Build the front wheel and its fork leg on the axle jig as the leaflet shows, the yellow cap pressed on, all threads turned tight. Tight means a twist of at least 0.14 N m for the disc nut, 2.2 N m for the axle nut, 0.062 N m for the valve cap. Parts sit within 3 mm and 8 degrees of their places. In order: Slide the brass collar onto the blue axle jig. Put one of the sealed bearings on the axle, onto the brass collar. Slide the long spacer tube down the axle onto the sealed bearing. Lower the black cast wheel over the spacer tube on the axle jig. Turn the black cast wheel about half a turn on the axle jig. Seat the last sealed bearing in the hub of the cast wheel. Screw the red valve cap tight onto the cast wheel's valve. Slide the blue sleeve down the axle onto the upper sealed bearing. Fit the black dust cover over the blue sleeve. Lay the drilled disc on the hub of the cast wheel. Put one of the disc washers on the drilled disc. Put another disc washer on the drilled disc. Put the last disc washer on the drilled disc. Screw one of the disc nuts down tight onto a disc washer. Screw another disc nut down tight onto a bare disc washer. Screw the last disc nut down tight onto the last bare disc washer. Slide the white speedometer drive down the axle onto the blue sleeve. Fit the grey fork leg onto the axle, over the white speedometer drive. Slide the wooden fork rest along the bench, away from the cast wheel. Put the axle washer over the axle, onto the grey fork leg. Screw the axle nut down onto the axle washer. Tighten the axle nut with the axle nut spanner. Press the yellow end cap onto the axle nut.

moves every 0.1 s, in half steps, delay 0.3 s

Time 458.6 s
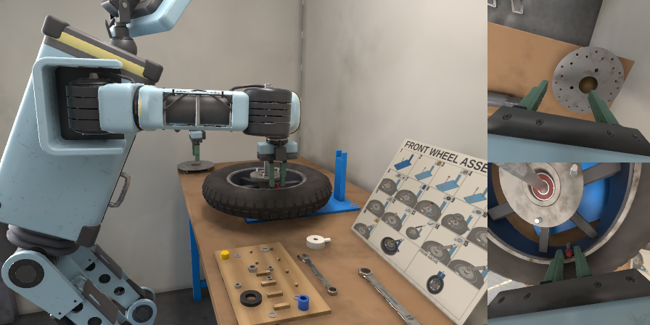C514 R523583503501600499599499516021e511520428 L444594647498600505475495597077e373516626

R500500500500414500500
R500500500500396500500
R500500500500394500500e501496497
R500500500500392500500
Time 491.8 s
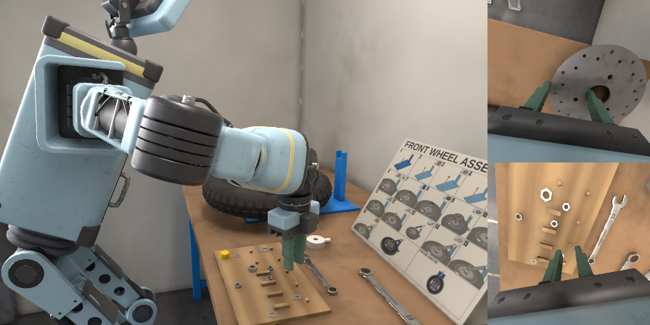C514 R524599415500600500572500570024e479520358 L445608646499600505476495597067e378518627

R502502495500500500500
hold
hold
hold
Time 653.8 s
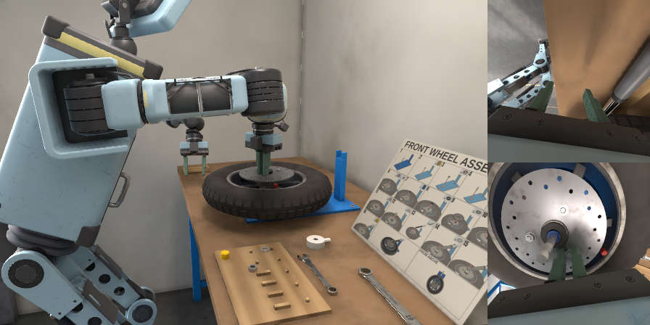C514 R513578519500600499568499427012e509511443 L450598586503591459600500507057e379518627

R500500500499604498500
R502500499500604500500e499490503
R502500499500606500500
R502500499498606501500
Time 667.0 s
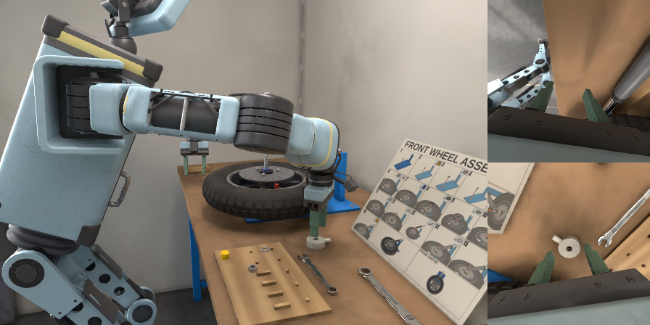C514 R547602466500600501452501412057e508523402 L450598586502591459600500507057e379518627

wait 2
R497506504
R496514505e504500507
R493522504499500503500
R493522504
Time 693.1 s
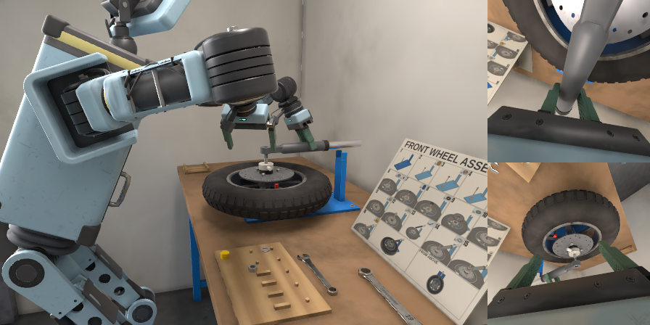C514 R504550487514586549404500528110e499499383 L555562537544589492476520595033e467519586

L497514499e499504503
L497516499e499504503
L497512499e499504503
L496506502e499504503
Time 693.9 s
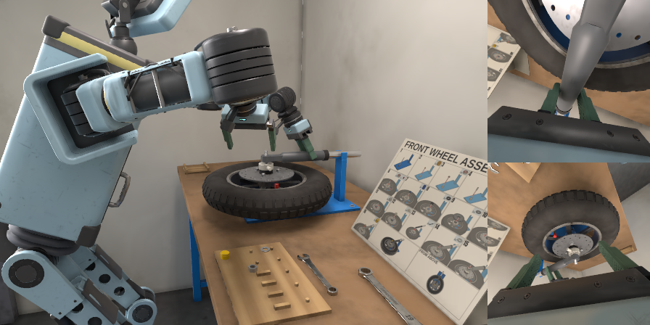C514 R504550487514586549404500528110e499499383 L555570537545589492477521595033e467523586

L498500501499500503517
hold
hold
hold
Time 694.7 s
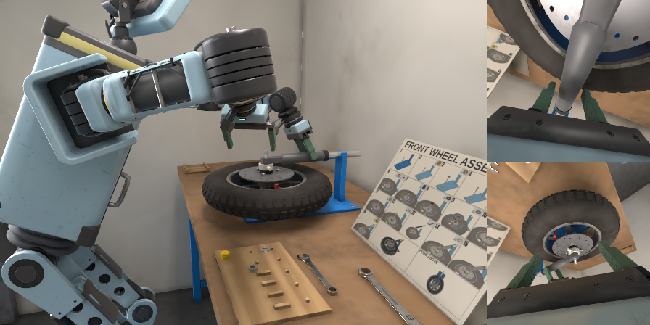C514 R504550487514586549404500528110e499499383 L555570537544589492476520595050e467523586

hold
L502502499
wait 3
L496490502
L490480503
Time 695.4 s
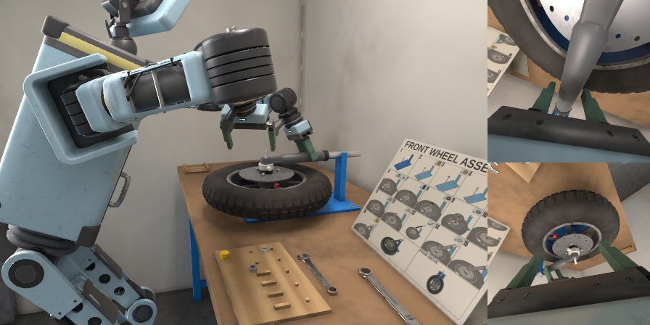C514 R504550487514586549404500528110e499499383 L555571537544589492476520595050e467523586

L484462504
L478450505
L473446512501506502500e486468525
L468452526502514504505
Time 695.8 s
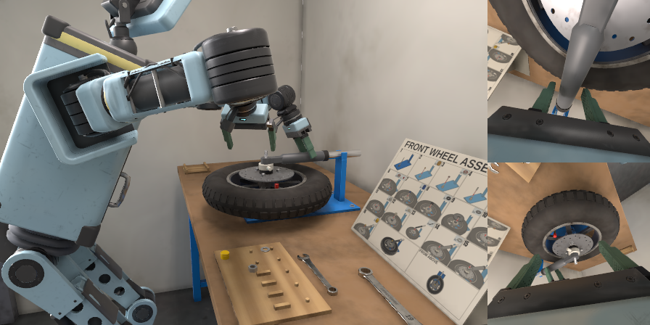C514 R504550487514586549404500528110e499499383 L554568537544589492476520595050e466522587

L459470547502526508500
L446492565502536512504
L440512575504542512500
L438524579504546512503
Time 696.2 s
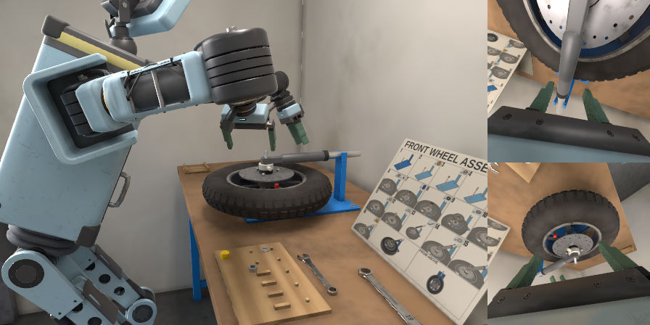C514 R504550487514586549404500528110e499499383 L547557541542590489483519597055e463516593

L437536577507546512500e448510551
L438542576508544511504
L439544578507544510500
L438544579509544509503
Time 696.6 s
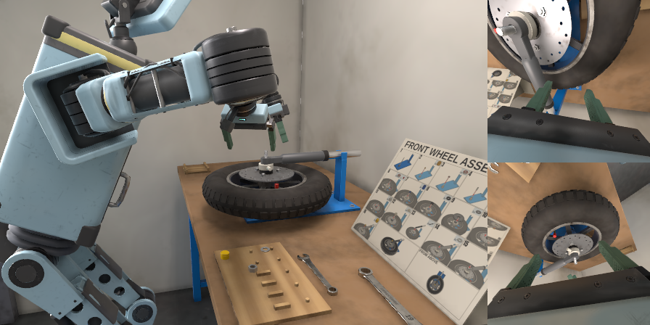C514 R504550487514586549404500528110e499499383 L534560558529594481514516598062e452518605

L438544579511544508500
L440542579511544508500
L440544579511544508500e457502525
L440546579512544505500
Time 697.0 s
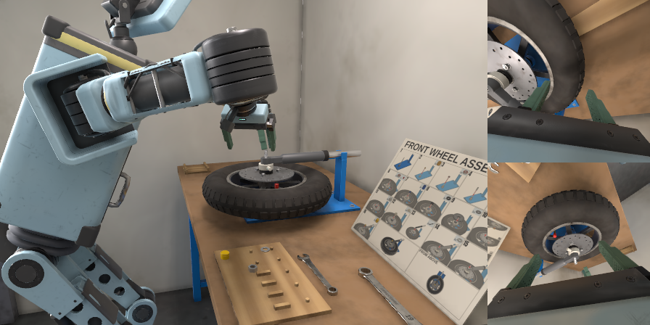C514 R504550487514586549404500528110e499499383 L520570575515597480545511589069e441521614

L442546578511544503500
L442546578513544502500
L443548580513544502500
L445548579513544502500
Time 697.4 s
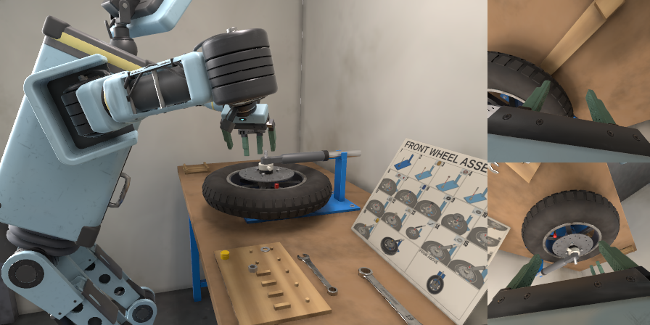C514 R504550487514586549404500528110e499499383 L507580593505599485571507570069e430523620

L447544576513542500500
L451540569511540499500e455496513
L463530554509530500500
L478520535506518499500
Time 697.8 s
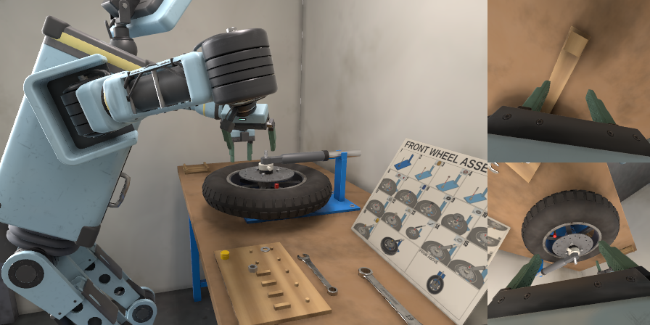C514 R504550487514586549404500528110e499499383 L494591611500600494590503543069e419525624

L488512516
L497502504500502500500
hold
hold
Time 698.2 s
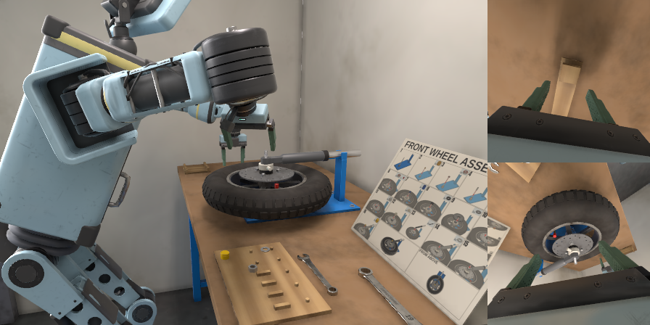C514 R504550487514586549404500528110e499499383 L487597621500600499597500525069e412525626

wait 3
L498508505502500499497
L498518510502500499490
L496530514500498500500
L494538514501498502500
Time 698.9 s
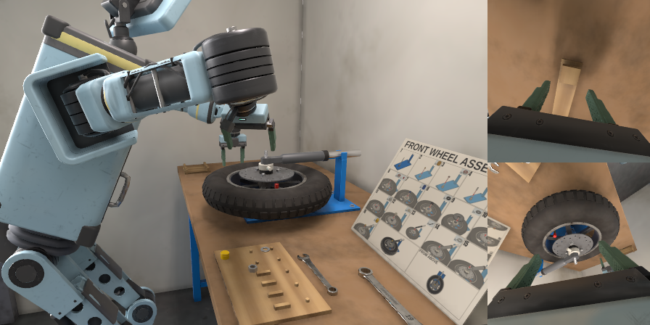C514 R504550487514586549404500528110e499499383 L487597621500600499597500524069e411525626

L495540512
L498536505
L501528502
L500520500
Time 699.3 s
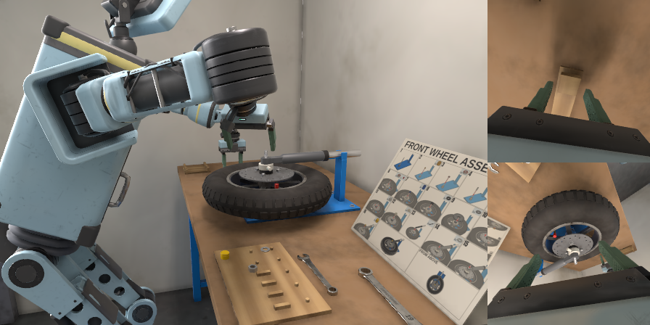C514 R504550487514586549404500528110e499499383 L486604624500600500597500525059e411527626

hold
hold
L501500502500500500460
L501500502500500500460
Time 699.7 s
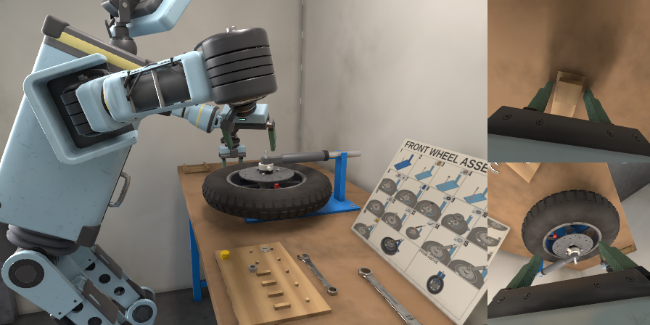C514 R504550487514586549404500528110e499499383 L486610624500600500597500525059e413529625

L500500500500500500460
L501500497500500500460
hold
hold
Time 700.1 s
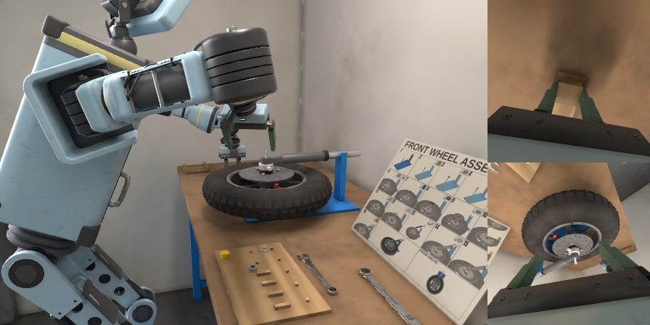C514 R504550487514586549404500528110e499499383 L486610624500600500597500525039e413529625

hold
L496498500500502500500
L488498499500504500500
L478500498499508498500
L471500497499512498500
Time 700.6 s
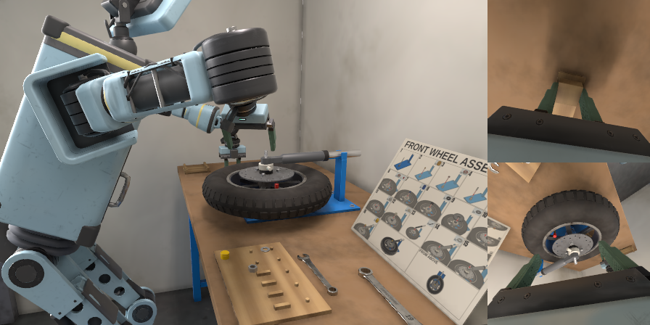C514 R504550487514586549404500528110e499499383 L486610624500600500597500525039e413529625

L466498496500512500500
L464498492498512501500
L467500488498512501500
L468500487500510500500
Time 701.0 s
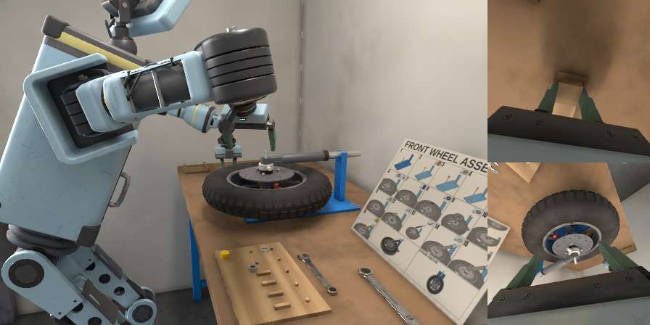C514 R504550487514586549404500528110e499499383 L481609624500600501598499518039e408529626

L470498486500508500500
L472498486498508501500
L479500486498506501500
L486500491
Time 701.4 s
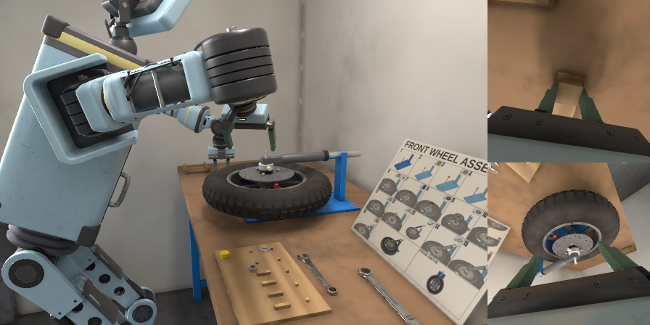C514 R504550487514586549404500528110e499499383 L474609621500600501600500510039e402527627

L494500497500502500500
L499500498499502498517
L500500500
L500500500498500501500
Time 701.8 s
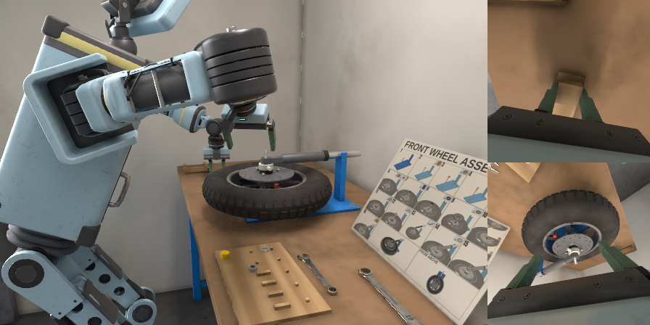C514 R504550487514586549404500528110e499499383 L470609619500600501600500506039e398526628

hold
hold
hold
R500498496497504499497 L500486500
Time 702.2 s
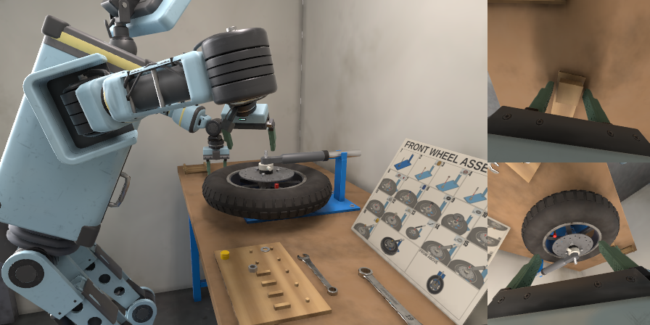C514 R504550487514586549404500528110e499499383 L470609619500600500600500506056e397526628

R503502489494510501500 L501470497500498500503
R509520475488522507495 L504452486497494499500
R513542457481534510500 L507438471493490499509
R516562444477544512495 L513430448486484499500
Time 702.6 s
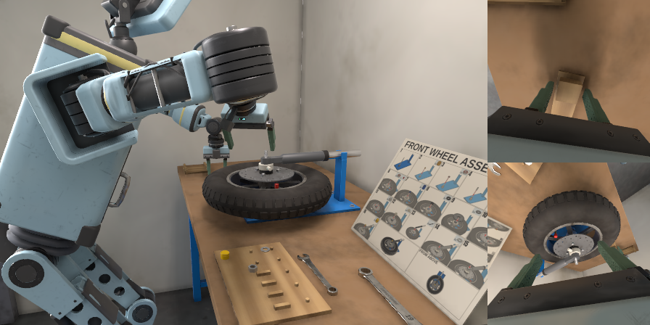C514 R504550486516587547405501530107e499498383 L470607619500600500600500506056e397526628

R517574439474550516500e506508508 L519430429481478499508e505482502
R516578437475550520495 L521432421480474497500
R514578438476550522500 L522432418479472495508
R512578437478550523495 L523434415478472493500
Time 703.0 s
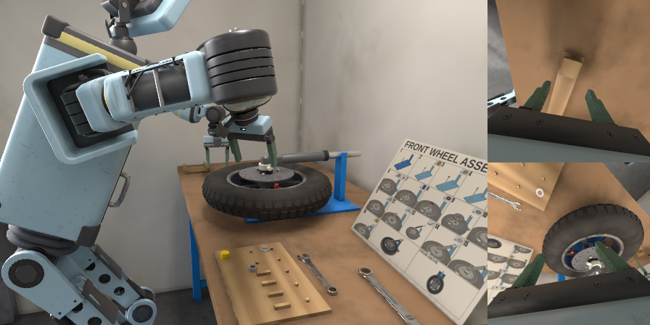C514 R507561476519594529417500556097e499499383 L472593610502600493599500516074e396523628

R510576442481548524500 L524432417480472492508
R508572455488540520495e504528503 L524432417480472492500
R504568469492528515500 L525430419479472491508
R502560483495514507495 L523430420481472490500
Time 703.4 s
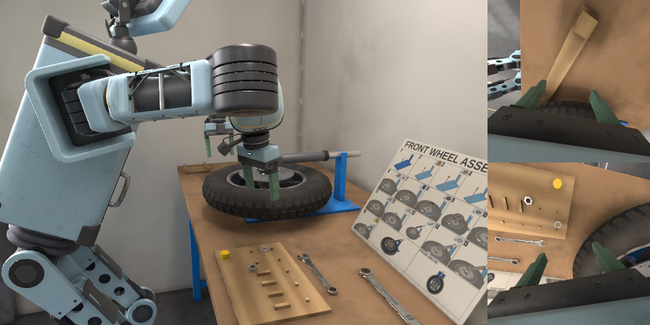C514 R510578462509599506444500583087e501504384 L476578592509597479593499536090e398520628

R502556495 L526432421482472487508e521484498
R500554500500500500495 L525434423482474487500
R500550500 L521438430483476489503
R500536500500500500495 L516454446488482490500
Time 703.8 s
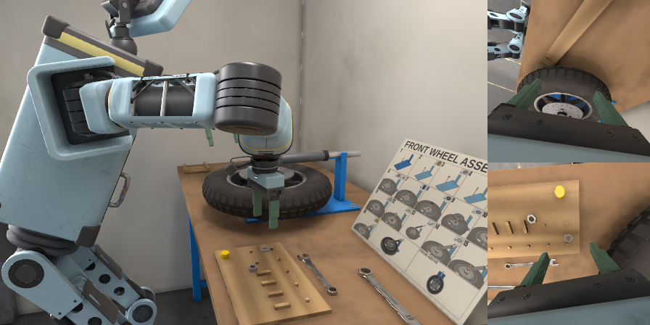C514 R511592457500600499460501592077e501511384 L482563574522592468583499555106e401519628

R500522500 L512472467493488495500
R500510500502500499495 L506486486496494497500
hold
R500500500500500500495 L500500500
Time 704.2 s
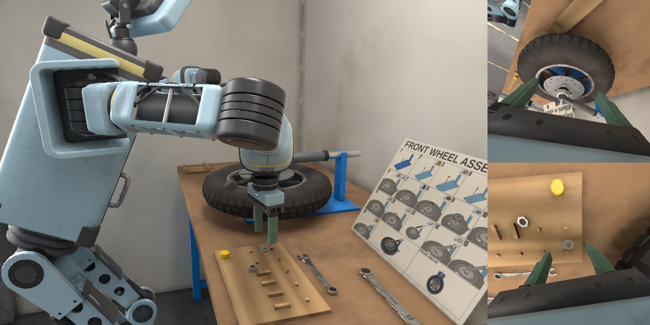C514 R511602457500600499460501592067e502516386 L486551560534587464573499568110e406516628

hold
R501500502500500500495
hold
R500498500500500500495
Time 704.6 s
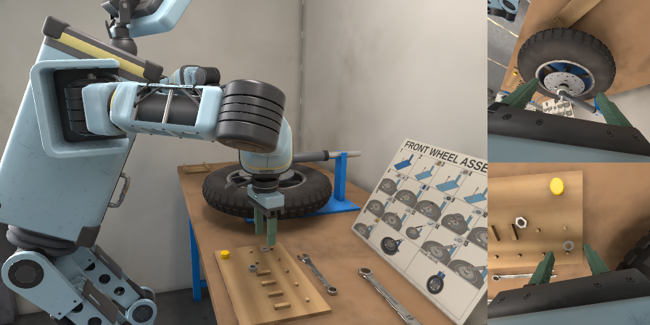C514 R511603457500600500460500592057e502517386 L486550559536586463572500569110e407516628

hold
R500500500500500500495
hold
R500500500500500500495
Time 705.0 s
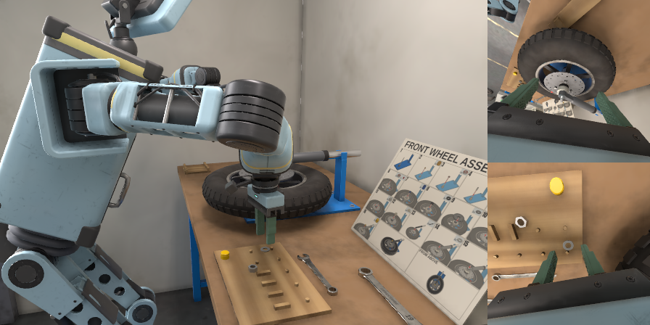C514 R511602457500600500460500592047e502517386 L486550559536586463572500569110e407516628

hold
R500500500500500500495
Re501492502
R500502500
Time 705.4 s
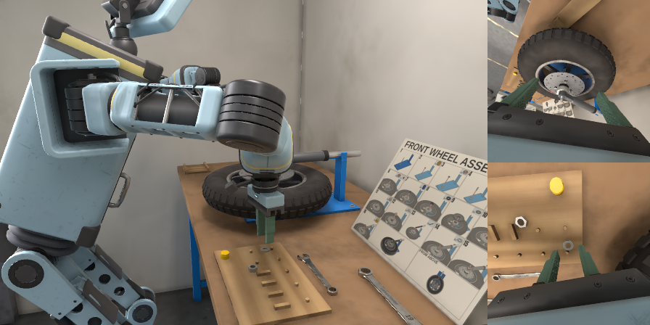C514 R511602457500600500460500592037e502517386 L486550559536586463572500569110e407516628

R500508500
R497516499
R499522498
R499526498
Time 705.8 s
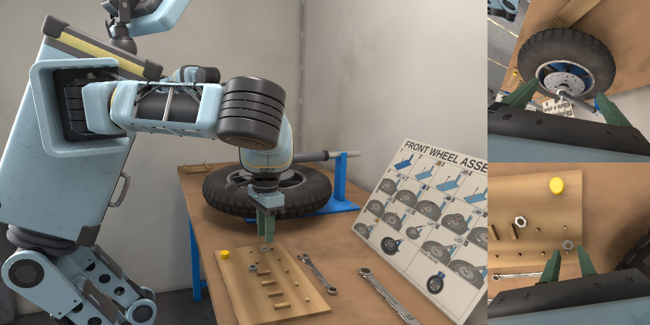C514 R511603457500600500460500592032e503516387 L486550559536586463572500569110e407515628

R499524498
R500520500
R500512500
R500508500
